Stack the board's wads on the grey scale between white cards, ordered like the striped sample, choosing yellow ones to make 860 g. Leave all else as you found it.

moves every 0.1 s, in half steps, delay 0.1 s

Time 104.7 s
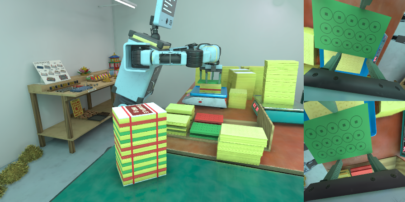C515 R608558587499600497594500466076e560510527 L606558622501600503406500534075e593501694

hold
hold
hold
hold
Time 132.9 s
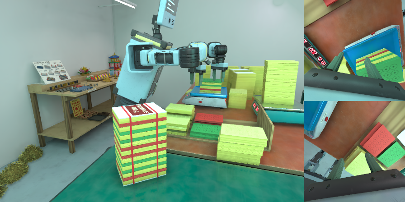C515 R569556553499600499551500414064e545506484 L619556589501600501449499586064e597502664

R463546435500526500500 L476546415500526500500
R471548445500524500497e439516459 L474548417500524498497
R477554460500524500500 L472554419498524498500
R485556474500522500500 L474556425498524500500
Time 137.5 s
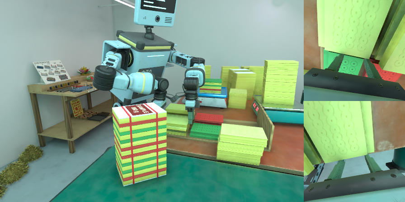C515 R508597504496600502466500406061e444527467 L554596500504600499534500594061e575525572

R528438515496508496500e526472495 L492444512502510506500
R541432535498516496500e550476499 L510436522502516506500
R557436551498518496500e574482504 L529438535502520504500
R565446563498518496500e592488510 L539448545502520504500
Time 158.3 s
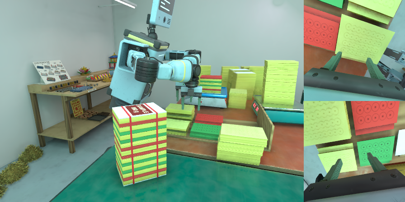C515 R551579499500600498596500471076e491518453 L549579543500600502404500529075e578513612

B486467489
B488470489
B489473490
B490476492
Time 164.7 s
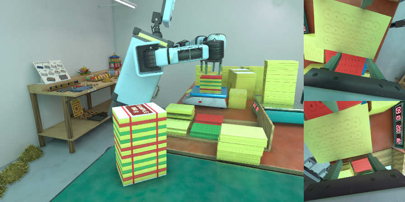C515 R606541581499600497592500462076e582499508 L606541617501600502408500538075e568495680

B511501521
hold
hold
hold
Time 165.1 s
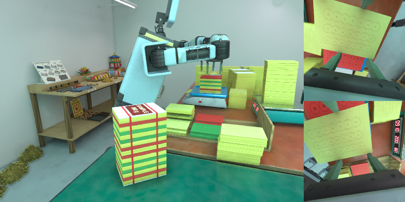C515 R610541589499600497594500467076e593499517 L608541624500600502406500533075e565495687

hold
hold
hold
hold
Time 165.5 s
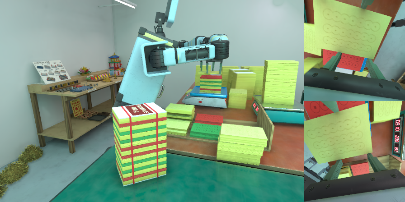C515 R609541588499600497594500467076e592499516 L607541624501600503406500533075e565495687

hold
hold
hold
R513500536 L513500526
R527502569 L529502559
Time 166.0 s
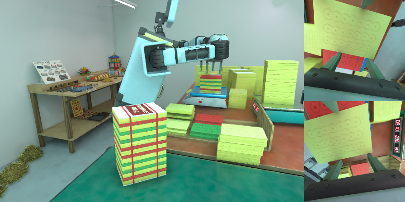C515 R609541588499600497594500467076e592499516 L607541624501600503406500533075e565495687

R532508587 L534510579498502500500
R532516585 L534518577
R527526565502500498500 L527528559
R517534544 L517534538
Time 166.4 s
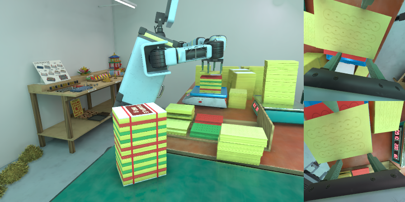C515 R616543604499600497594500467076e590499534 L614543639500600502406500534075e561498693

R510532524 L510532516
R502526510 L504526504
R498514498 L502514504
R494504488502500500500 L504504512
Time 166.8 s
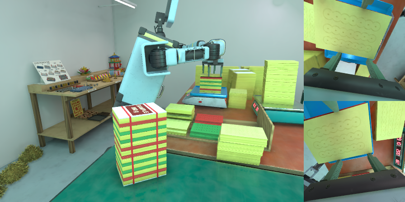C515 R618550609499600497594500467076e588502540 L617550644500600502406500534075e560501695

R494500482 L506500518
R492496482 L506496516
R494472482 L502472504
R494446478 L496446484
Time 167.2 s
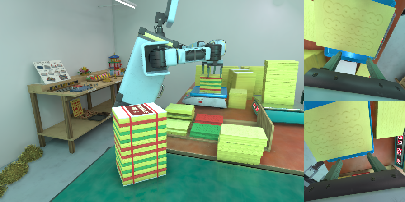C515 R617550606499600498594500467076e590503536 L618550647500600502406500534075e559502696

R485448452 L485446452e514468478
R478466422 L476466423e523472468
R476486405 L474488407
R474504403 L474504403
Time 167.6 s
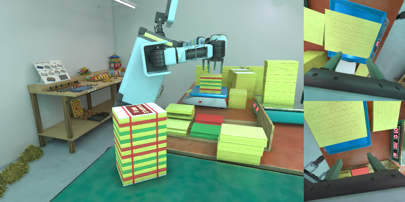C515 R614540596500600498594500467076e591498524 L615540638501600502406500534075e562496692

R472516405 L472514405
R472522405 L472522407
R472528405 L472526407
R472532407 L472530409
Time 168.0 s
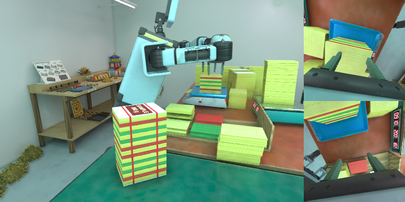C515 R609542577500600499594499467076e591501502 L609542620501600502406500534075e569496681

R474534409 L474534411e529506441
R474538409 L474538411
R474540411 L474540411
R474544411 L474542411
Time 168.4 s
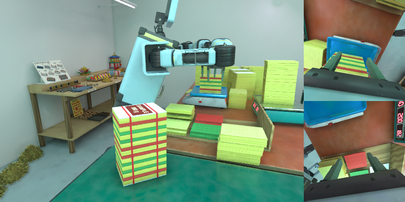C515 R602550555500600499594499467076e586506481 L603550597501600502406500534075e575498668

R476544415500500502500 L476542415
R476546415 L476546417
R476550415 L476550417
R478552418e437514431 L476552419
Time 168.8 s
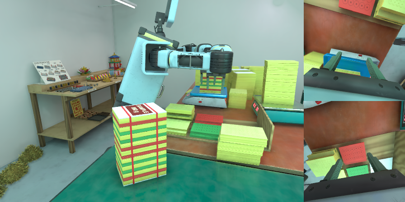C515 R596560535500600498594500466076e575512463 L597560578501600502406500534075e580503652

R478556422e435512437 L476556421
R478560424 L478560424
R479566428 L477564430
R481568434 L481568436
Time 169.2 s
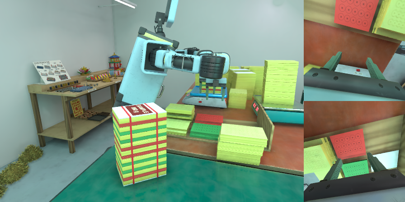C515 R591573518499600498594500466076e560515448 L592572560501600502406500534075e581510635

R485576448 L485576448
R489574464 L489574464
R494546482 L494546484
hold
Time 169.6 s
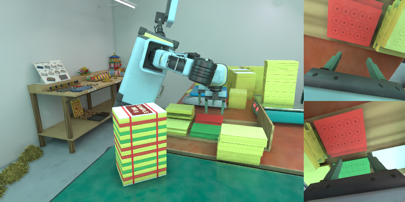C515 R587589506499600498594500466076e550519442 L588588549501600502406500534075e579520623

hold
hold
R500500500
hold
L500500500
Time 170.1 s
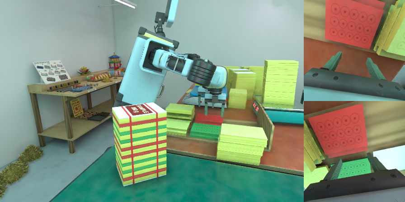C515 R587591505500600498594500466076e549520442 L588590548501600502406500534075e579521622

hold
R500504500 L500506498
R500530500 L500532494
R500556498 L500558490
R500558498 L500560492500502502500
R502544502e510510508 L500546494
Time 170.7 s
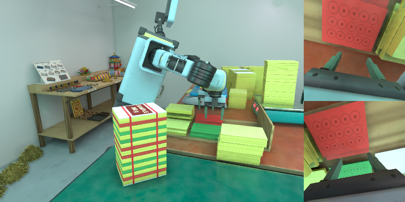C515 R587597505499600498594500466076e550522442 L588597547501600502406500534075e578525620

R504524512 L496524490
R508506518 L492508482
R506500516500502500500 L492500482
R506500516 L492498484
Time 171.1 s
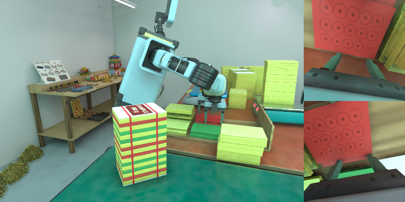C515 R588603507499600498594500466077e553524444 L588603545500600503406499534075e576528617

hold
R504496512 L494494486496502500500
R504478512 L496478492
R506456518 L498456500
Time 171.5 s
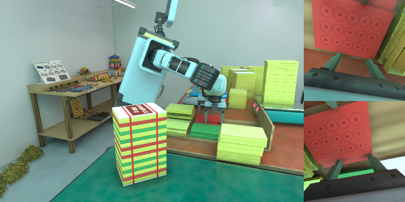C515 R588603508499600497594500466076e554525445 L587603544501600503406500534075e575528616

R509436534 L502436518
R513424554 L505426540
R517422570 L511422558
R518424580502500500500e561482547 L513426566498500502500
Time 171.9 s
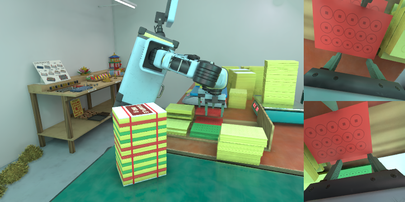C515 R590591514499600497594500466076e558522447 L588591549502600503406500534075e579521623

R520428584e567478555 L515430572
R520432586 L514432574e506454582
R518436588 L514434576
R520434590502500498500 L516434578
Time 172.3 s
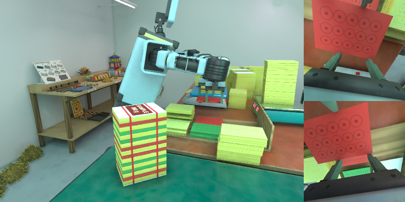C515 R594576530498600497594501467076e572518459 L592576566501600503406500533075e581511640

R520438592 L516438580
R520440592 L518440582
R520440592 L518440584
R520440592 L516440584498500502500
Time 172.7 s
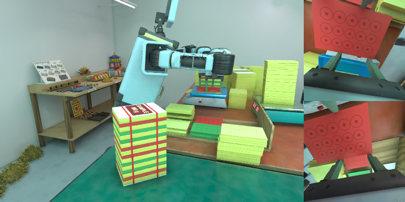C515 R598563549499600497594500467076e584513476 L596563584501600503406500533075e579504658

R520440592 L518442584
R520442594e524460591 L518444584
R518444594 L518444584
R518444592 L518444582
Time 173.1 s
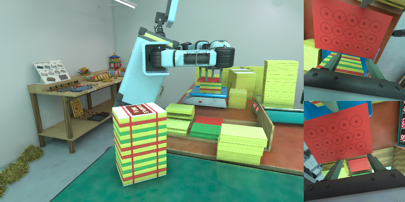C515 R603550568499600497594500467076e591506495 L601551603500600502406500533075e573498674

R518448590e504454588 L518448580
R516452580e496444576 L517452572
R509468552 L509470542
L502488512
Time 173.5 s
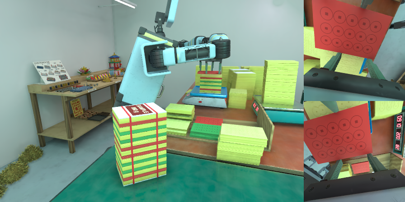C515 R607539586498600497594501467076e592496514 L605540621500600502406499533075e566494686

hold
hold
hold
R500498506502500498500
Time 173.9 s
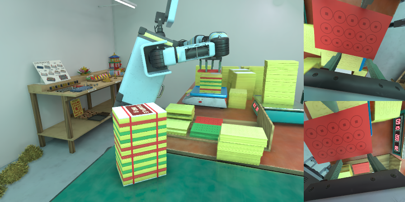C515 R607538588499600497594500467076e592495516 L605538623500600502406499533075e565494687

hold
R500498504
R502498510 L502498500
R515500536 L515500526
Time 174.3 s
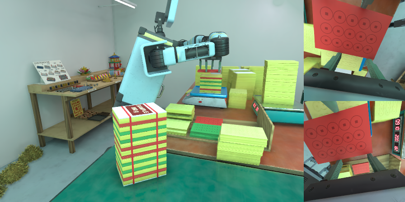C515 R607538588499600497594500467076e592495516 L605538623500600502406500533075e565494687

R531502565 L531502557
R538508583 L540510575498502500500
R538516583502502500500 L540516577
R529526567 L533526559
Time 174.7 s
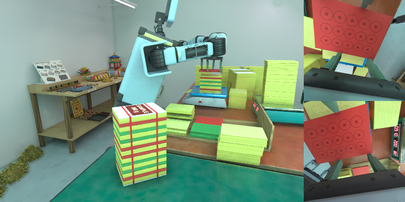C515 R612538597499600497594500467076e590495528 L610539632500600502406499533075e562496691

R519532544502502498500 L521532538500502498500e490510514
R510532524 L512532518
R504528510 L504526506
R498516498 L502516504
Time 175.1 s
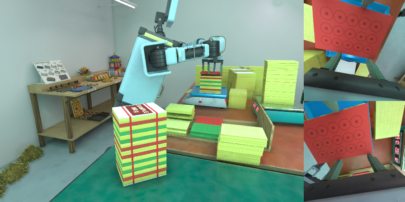C515 R618545609499600497594500466076e588498541 L616546644501600502406500534075e559499695

R494504488 L504504512
R494500482 L508500518
R492496482 L506496518
R496470488500498500500 L502470510500498500500
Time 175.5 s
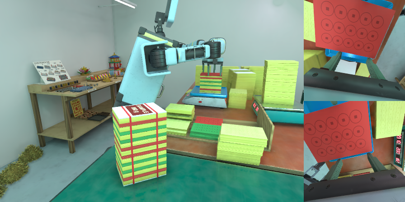C515 R617547607499600498594500466076e589499537 L617548647501600502406500535075e559500696

R498440492500496500500 L496440498500496500500
R494424480500494500500 L482422480500494500500
R487424464500490500500 L471422463500490500500
R477444444500486500500 L457444445500486502500
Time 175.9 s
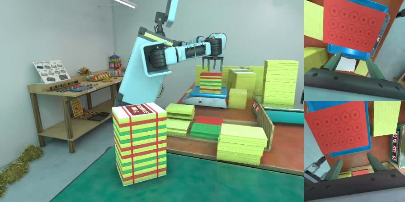C515 R616537604500600498595500468076e589494534 L616537646501600502405500532075e558495695

R469472431500486502500e506470420 L447472429500486502500e508474484
R466500425500486502500e506480414 L444500423500486500500
R464518423500486502500e504498410 L442516423500486500500
R464534425498486502500e504518416 L444532425500486502500
